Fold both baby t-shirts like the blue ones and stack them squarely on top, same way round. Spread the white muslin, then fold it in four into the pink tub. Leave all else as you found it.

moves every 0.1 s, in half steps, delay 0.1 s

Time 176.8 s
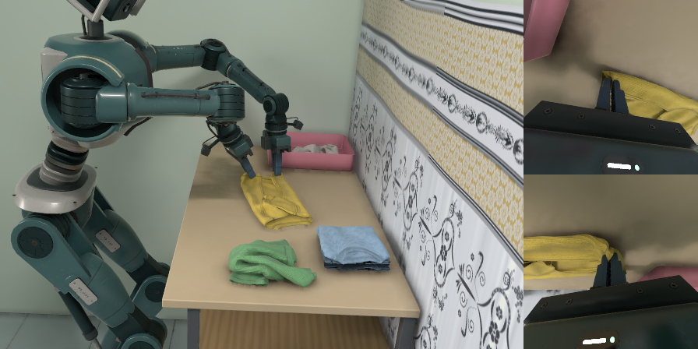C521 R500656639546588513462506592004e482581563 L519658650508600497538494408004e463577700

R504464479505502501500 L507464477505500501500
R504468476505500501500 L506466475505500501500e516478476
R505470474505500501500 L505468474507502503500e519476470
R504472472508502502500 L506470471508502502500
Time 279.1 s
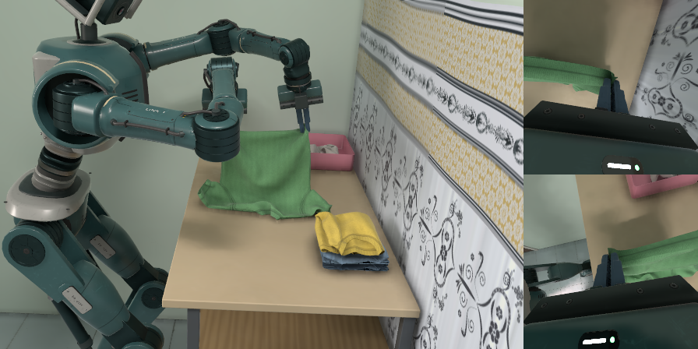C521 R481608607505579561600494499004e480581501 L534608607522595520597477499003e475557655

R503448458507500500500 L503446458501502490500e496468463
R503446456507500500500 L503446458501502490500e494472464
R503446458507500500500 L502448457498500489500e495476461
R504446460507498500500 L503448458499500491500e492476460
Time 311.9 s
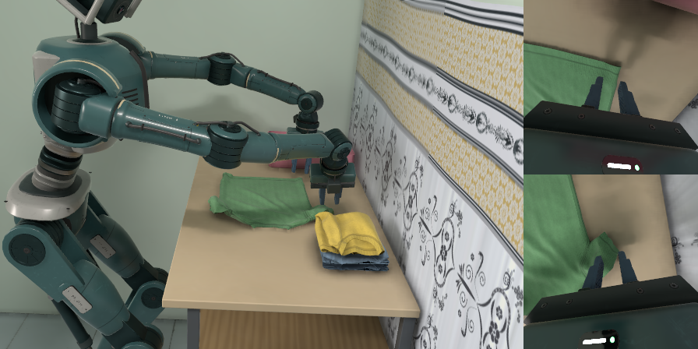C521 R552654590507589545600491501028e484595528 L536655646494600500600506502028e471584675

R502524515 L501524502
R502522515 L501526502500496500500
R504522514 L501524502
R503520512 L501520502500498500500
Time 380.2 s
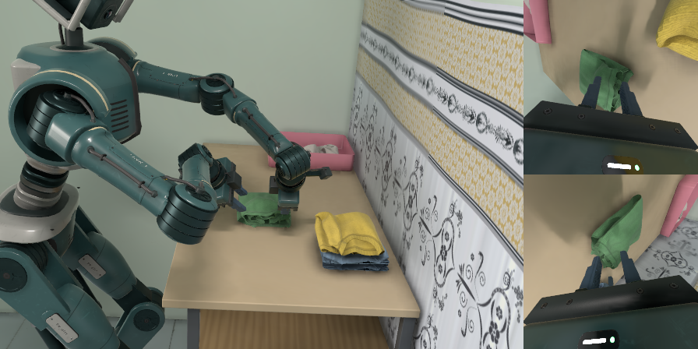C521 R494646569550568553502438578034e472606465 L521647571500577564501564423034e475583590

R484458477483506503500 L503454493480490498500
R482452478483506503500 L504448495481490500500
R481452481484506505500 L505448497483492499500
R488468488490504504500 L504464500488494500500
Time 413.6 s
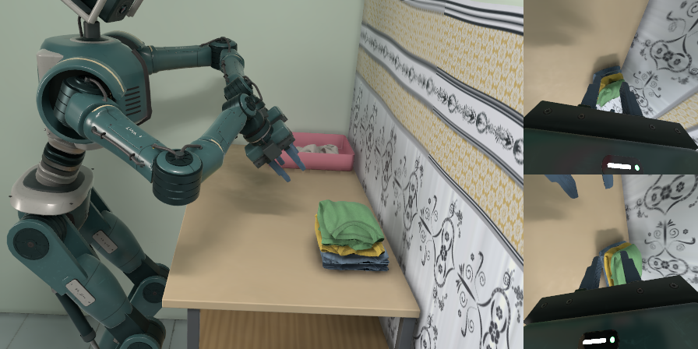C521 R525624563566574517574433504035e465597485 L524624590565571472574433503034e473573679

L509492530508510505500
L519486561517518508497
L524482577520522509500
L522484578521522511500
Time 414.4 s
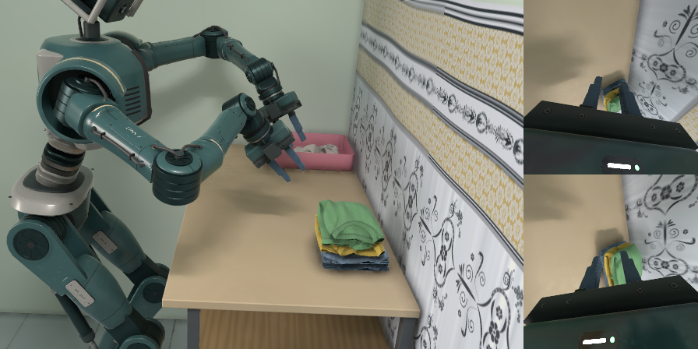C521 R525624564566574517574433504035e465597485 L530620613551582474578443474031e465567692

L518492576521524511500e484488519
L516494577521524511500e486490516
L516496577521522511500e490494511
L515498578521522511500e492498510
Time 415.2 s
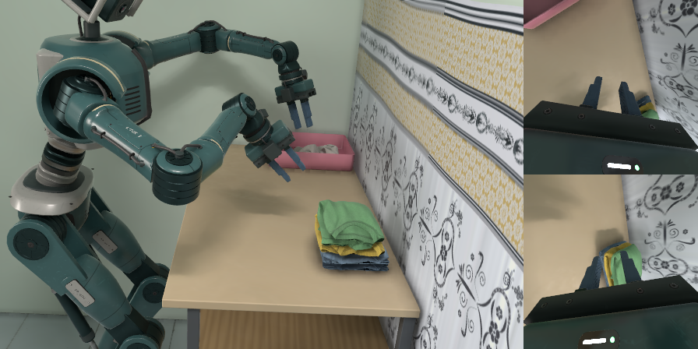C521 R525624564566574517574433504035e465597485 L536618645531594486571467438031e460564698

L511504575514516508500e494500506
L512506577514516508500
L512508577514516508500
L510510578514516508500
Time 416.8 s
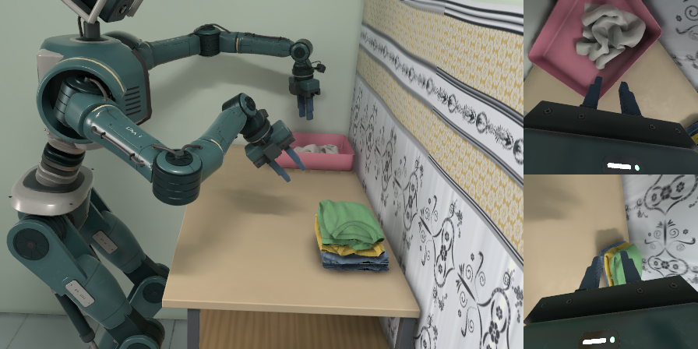C521 R525624564566574517574433504035e465597486 L541624688515599505549497413031e459568699

L495548510498514504500
L493552511499514505500
L493554511500514504500
L494554513500514504500
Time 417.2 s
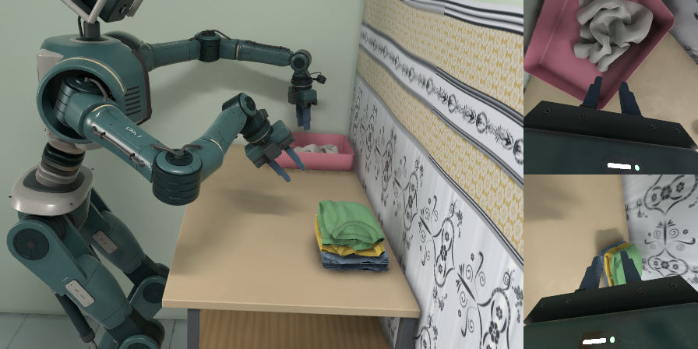C521 R525624564566574517574433504035e465597486 L540633690512599502540497408031e459572700

L494552513498514504500e502516499
L496544509498516504500e505518497
L495536508499514503500e505518497
L498522504499508503500e501512497
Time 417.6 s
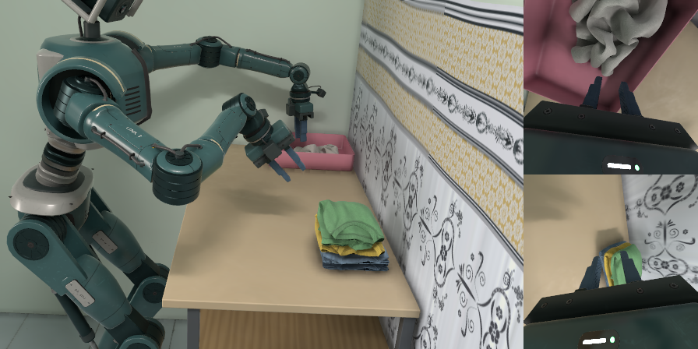C521 R525624564566574517574433504035e465597486 L539644693510600501530498405031e460577700

Le500502500
L500498500
hold
hold
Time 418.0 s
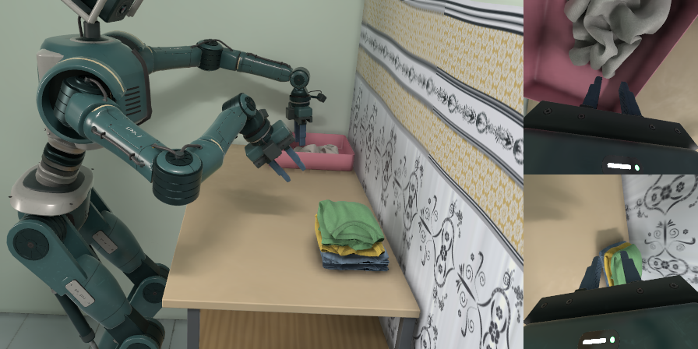C521 R525624564566574517574433504035e465597485 L538646693508600500527498404031e460578700

hold
L499512498
L498526497
L498536497
L500540496
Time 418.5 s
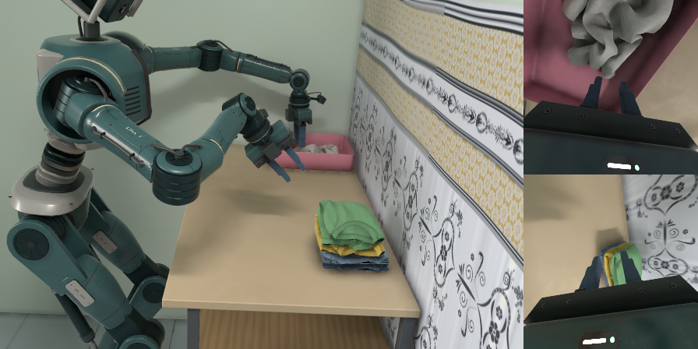C521 R525624564566574517574433504035e465597486 L538649693508600500527498404031e460579699

L500542496
L499542494
L500538496
L500532496
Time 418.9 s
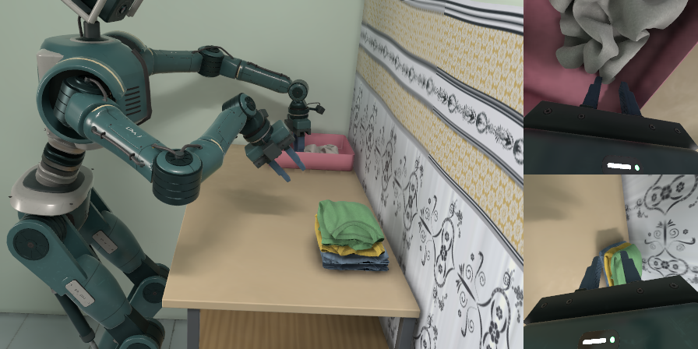C521 R525624564566574517574433504035e465597486 L538657692508600500527498404031e461584698

L501518497
hold
hold
L500502500
L500504500
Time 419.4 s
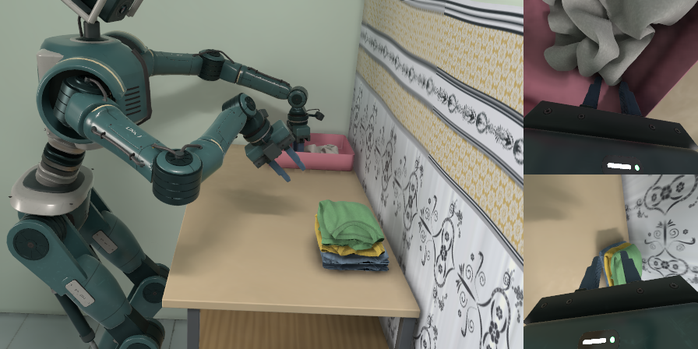C521 R525624564566574517574433504035e465597486 L538662691508600500527498404031e461586698

L500504500
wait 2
L500502500
L500504500
L500504500
hold
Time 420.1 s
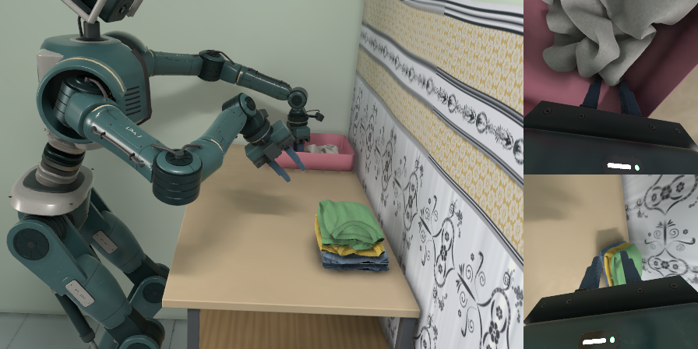C521 R525624564566574517574433504035e465597486 L538662691508600500527498404031e461586697

hold
L505502501
L511502503
L515500502
L513500502
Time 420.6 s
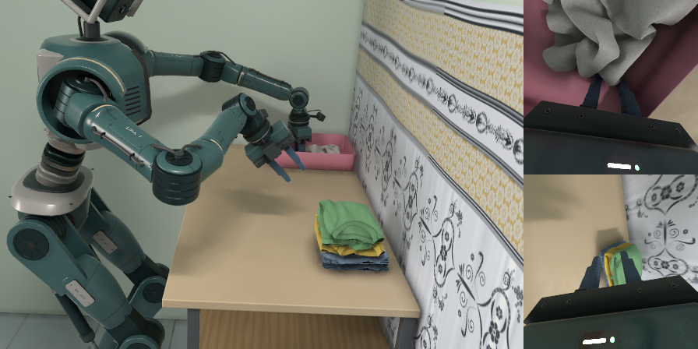C521 R525624564566574517574433504035e465597486 L539662692508600500527498404031e462587696

L510498501
L507498500
hold
hold
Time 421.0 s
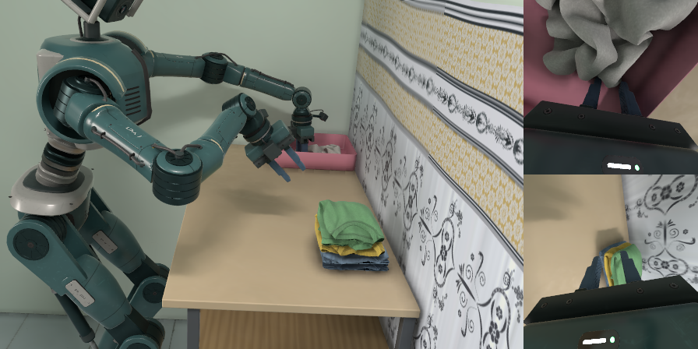C521 R525624564566574517574433504035e465597486 L541662692508600500527498404031e464587694

hold
L500500500500500500494
hold
hold
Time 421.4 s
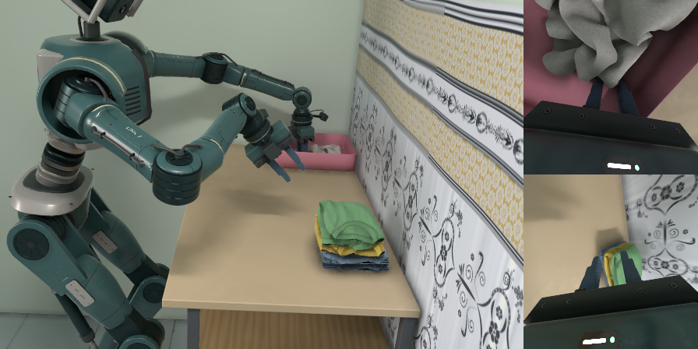C521 R525624564566574517574433504035e465597486 L541662692508600500527498404025e464587693

hold
L502500499500500500492
hold
hold
hold
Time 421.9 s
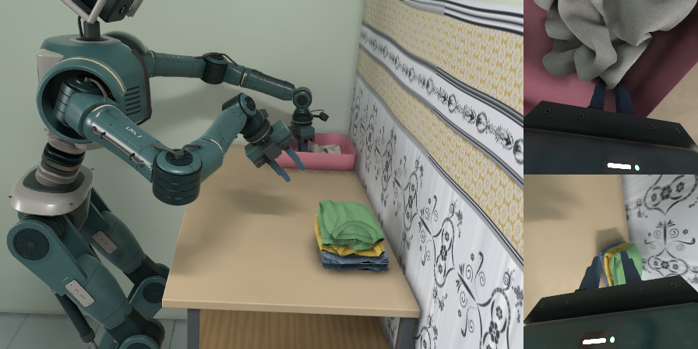C521 R525624564566574517574433504035e465597486 L541662692508600500527498404017e464587693

L500500500500500500494
hold
hold
hold
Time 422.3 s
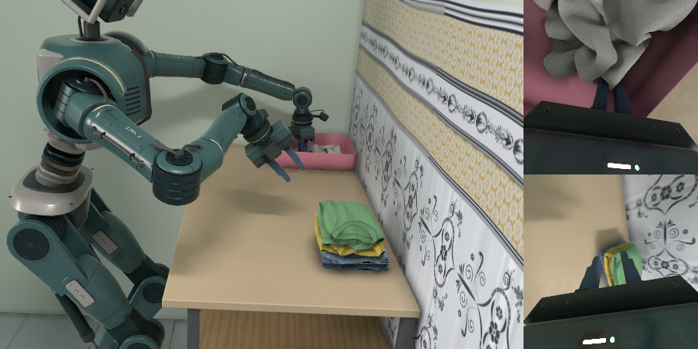C521 R525624564566574517574433504035e465597486 L541662692508600500527498404012e464587693

L502500499500500500496
hold
hold
L499502498
L499500498500500500495
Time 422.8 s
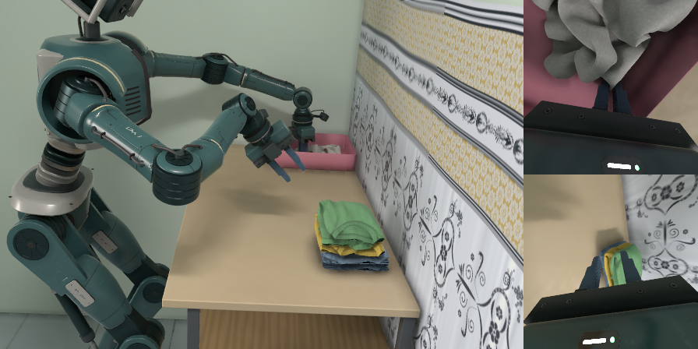C521 R525624564566574517574433504035e465597486 L542662691508600500527498404009e465587693

L500500500500500500495
hold
hold
hold
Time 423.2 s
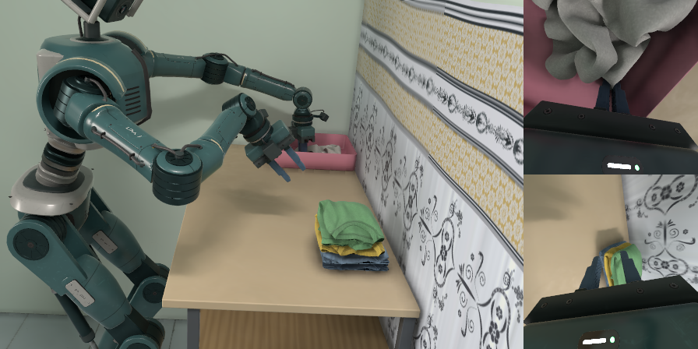C521 R525624564566574517574433504035e465597486 L541662691508600500527498404006e465588693

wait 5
L500492500
L499482503
L500472504e497478507
L499466505
L499458505501498497500
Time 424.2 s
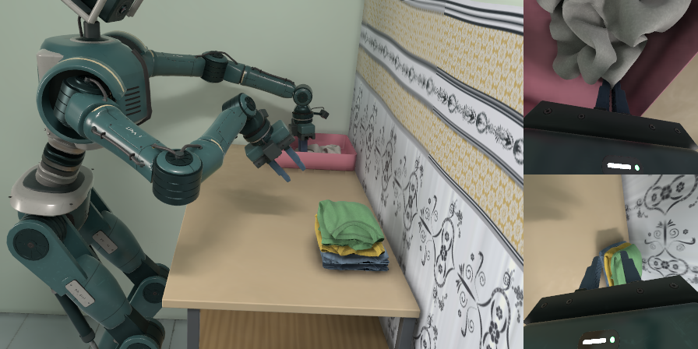C521 R525624564566574517574433504035e465597486 L541659692508600500527498404006e464585694

L500448507500494496500
L500436507500492496500
L499428510498492497500
L500416512500492496500
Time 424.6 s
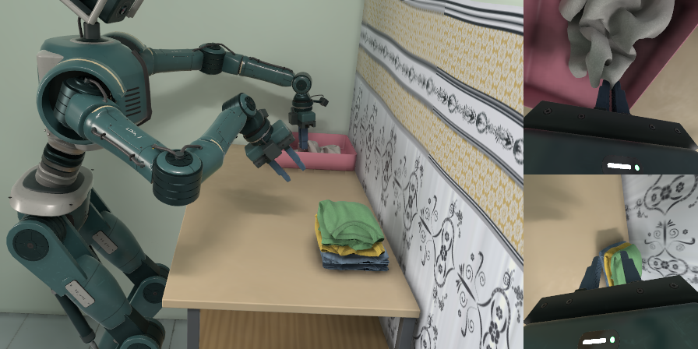C521 R525624564566574517574433504035e465597486 L541648693511599500530497405006e462580697

L500414512500492496500
L499442505e493472507
L499478503e494484501
hold
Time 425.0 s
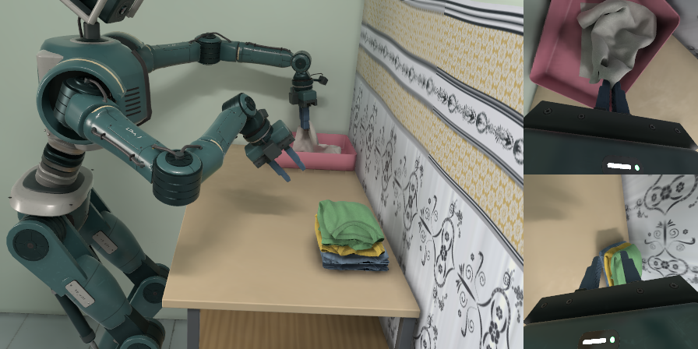C521 R525624564566574517574433504035e465597486 L541633695514599500535495406006e459573700

hold
hold
hold
hold
L507472500500494496500
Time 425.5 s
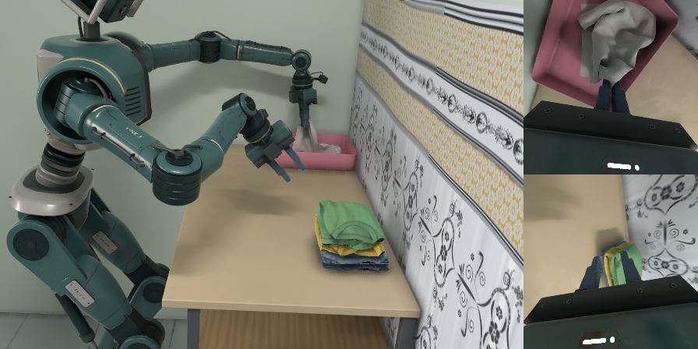C521 R525624564566574517574433504035e465597486 L541632695514599500535496406006e459572700

L512442500498488489500
L514422501497484488500
L513426499498484489500
L513428499498484489500
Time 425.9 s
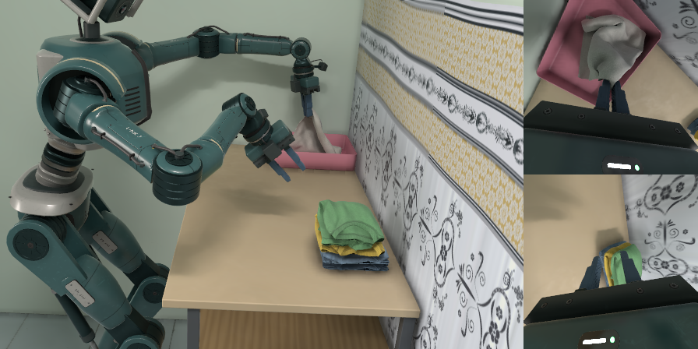C521 R525624564566574517574433504035e465597486 L544621695520598500542492410006e458569701

L511428498498484489500e495468499
L509426499499484487500e489464502
L510426496499484487500
L508430498498484489500
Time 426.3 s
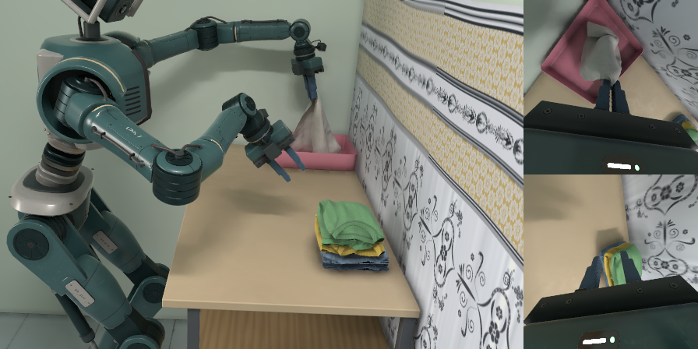C521 R525624564566574517574433504035e465597486 L546604695529596503553486416005e456561701

L505430497498486489500
L502430496498486489500
L502430496497484488500
L503428493495484484500
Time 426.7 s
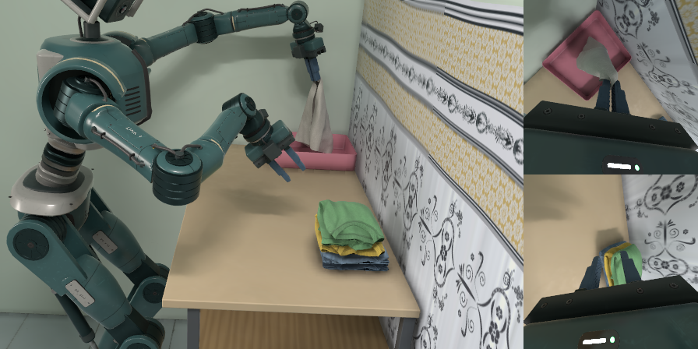C521 R525624564566574517574433504035e465597486 L547591694535594504559481422005e455557700

L500428488492484484500e482472504
L495424484490484483500e480470505
L495424480490484483500e483474503
L496424474490484480500e485476502
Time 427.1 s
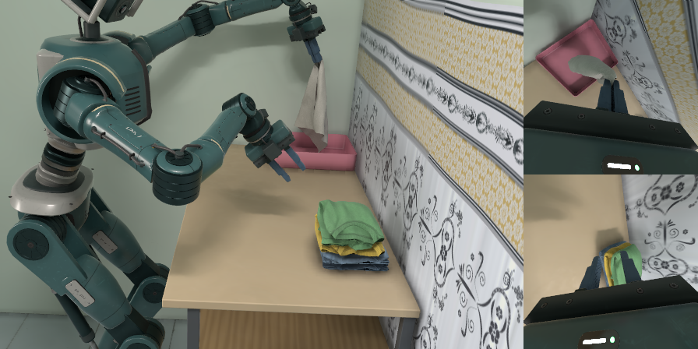C521 R525624564566574517574433504035e465597486 L547576691546589504565469430002e452552701

L496426470491484482500e486476499
L494430466490484483500e487476498
L493436462490484483500e487478498
L493446462489484481500e487482501
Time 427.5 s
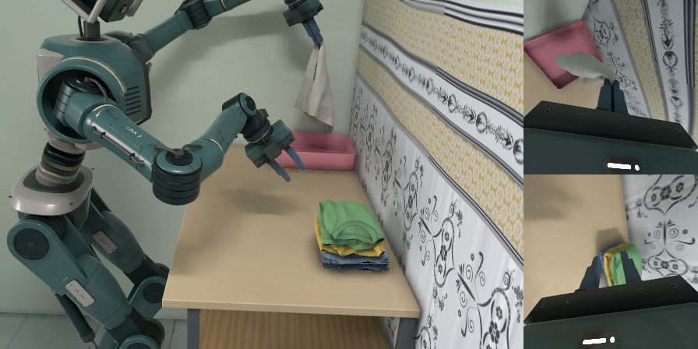C521 R525624564566574517574433504035e465597486 L546560685557582504568456441002e449547701

L492452460489484481500
L490460457488486484500
L488464453487488489500
L484470447485490491500
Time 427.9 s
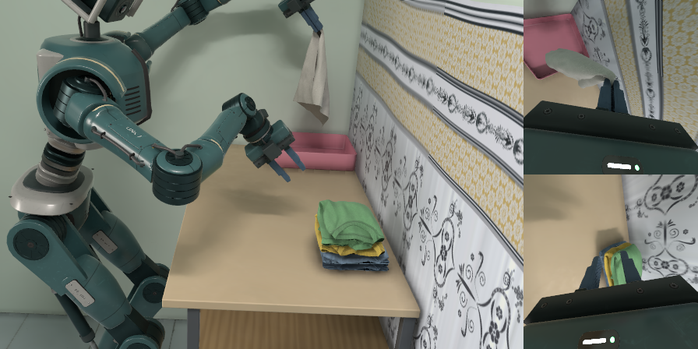C521 R525624564566574517574433504035e465597486 L544551676566575504568443453002e447543701

L480470440485490491500
L475474433485488491500
L472478428485488491500e494480490
L470484424485488491500e492480491
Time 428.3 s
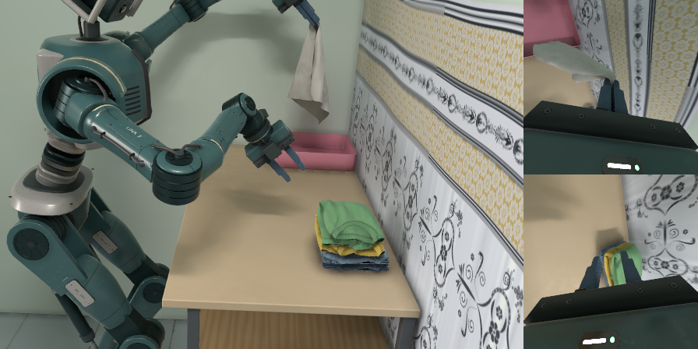C521 R525624564566574517574433504035e465597486 L540545663570571502567434465002e446541700

L471486426485490491500e495482489
L482494452491494494500
hold
hold
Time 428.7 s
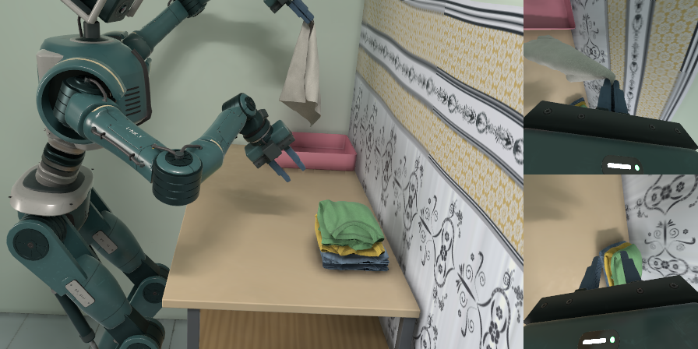C521 R525624564566574517574433504035e465597486 L535543651574567501565428474002e445537698

hold
hold
hold
hold
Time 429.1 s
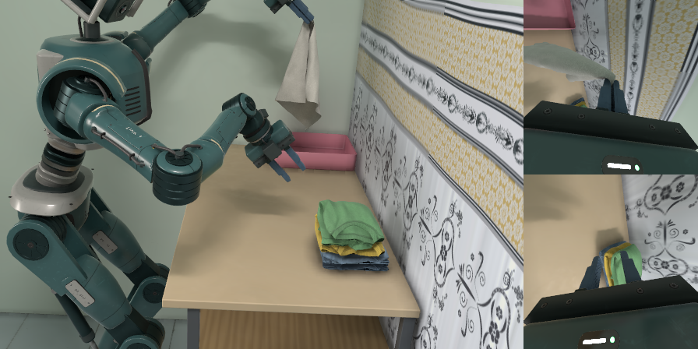C521 R525624564566574517574433504035e465597486 L535543651574567500565428474002e445537698

hold
hold
hold
hold
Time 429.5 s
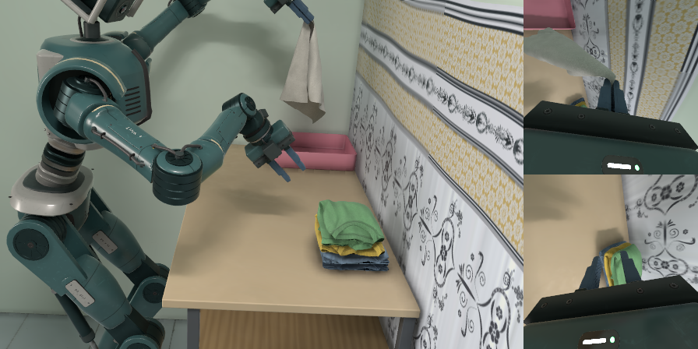C521 R525624564566574517574433504035e465597486 L535543651574567500565428474002e445537698

hold
hold
hold
hold
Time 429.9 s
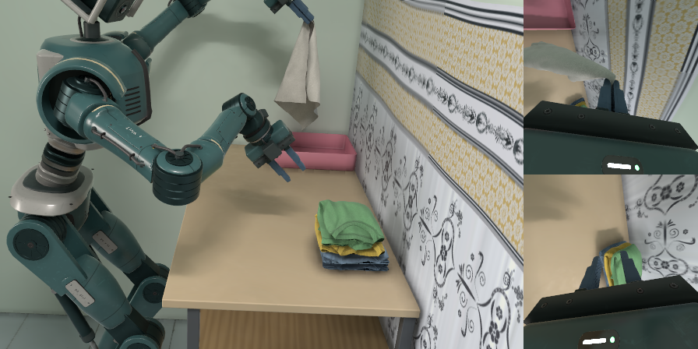C521 R525624564566574517574433504035e465597486 L535543651574567500565428474002e445537698

hold
hold
hold
hold
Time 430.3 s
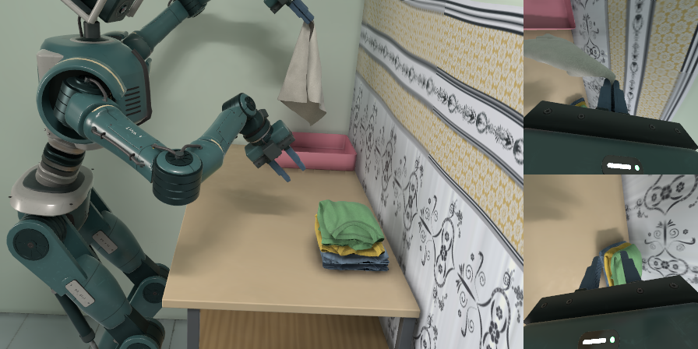C521 R525624564566574517574433504035e465597486 L535543651574567500565428474002e445537698

hold
hold
hold
hold
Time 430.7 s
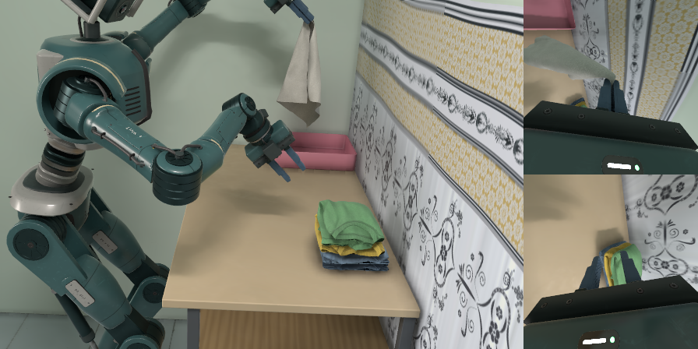C521 R525624564566574517574433504035e465597486 L535543651574567500565428474002e445537698

hold
hold
hold
hold
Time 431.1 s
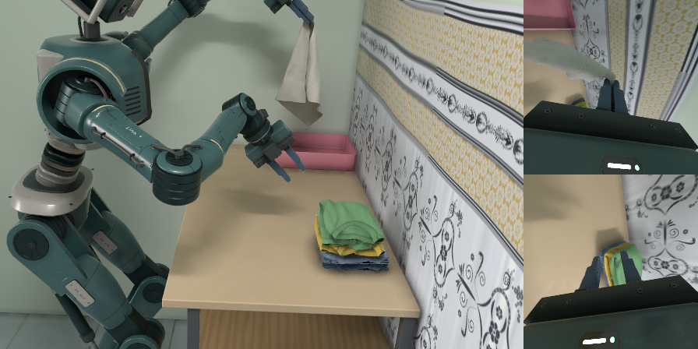C521 R525624564566574517574433504035e465597486 L535543651574567500565428474002e445537698

hold
hold
hold
hold
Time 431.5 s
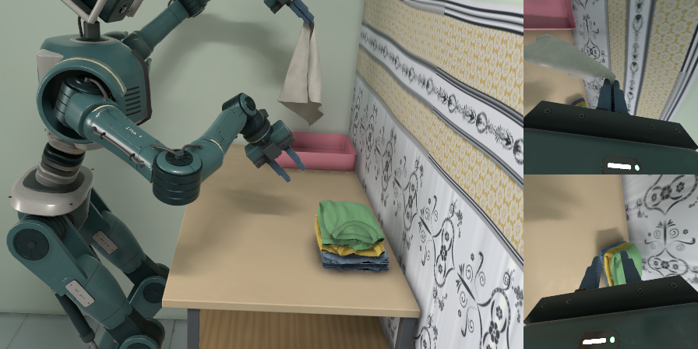C521 R525624564566574517574433504035e465597486 L535543651574567500565428474002e445537698

hold
hold
hold
hold
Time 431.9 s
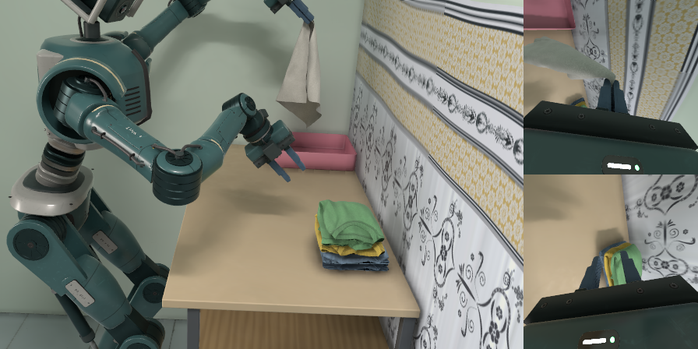C521 R525624564566574517574433504035e465597486 L535543651574567500565428474002e445537698

hold
hold
hold
hold
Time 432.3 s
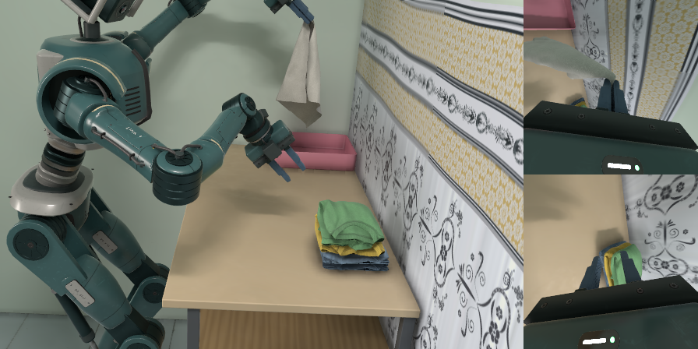C521 R525624564566574517574433504035e465597486 L535543651574567500565428474002e445537698

hold
hold
hold
hold
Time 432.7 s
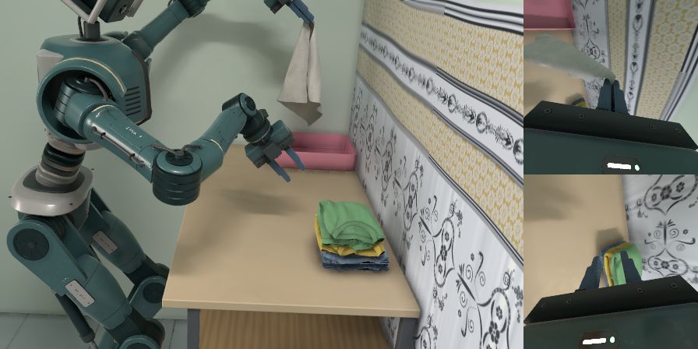C521 R525624564566574517574433504035e465597486 L535543651574567500565428474002e445537698

hold
hold
hold
hold
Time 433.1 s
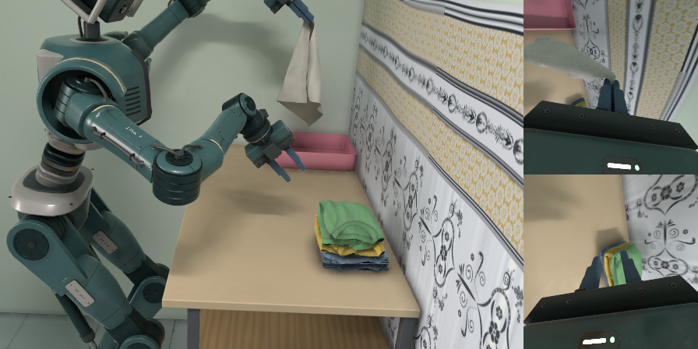C521 R525624564566574517574433504035e465597486 L535543651574567500565428474002e445537698

hold
hold
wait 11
R503494493500500504500 L518528496
R508488486501500509500 L534556491498498501500
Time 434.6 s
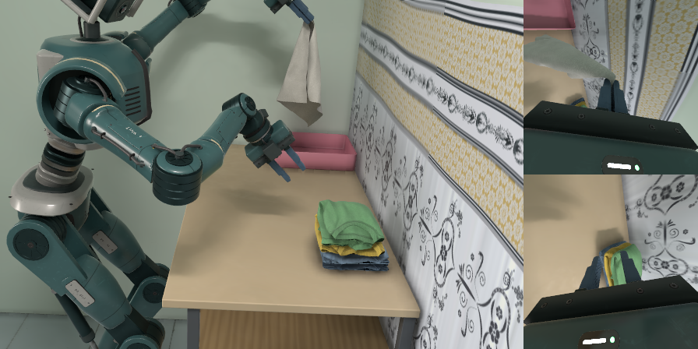C521 R525624564566574517574433504035e465597486 L535543651574567500565428474002e445537698

R511486484502500511500 L538572486499500503500
R509488485501500513500 L532568483
R508486486501500513500 L524566481501500502500
R507488489502500511497 L517566482e516516495
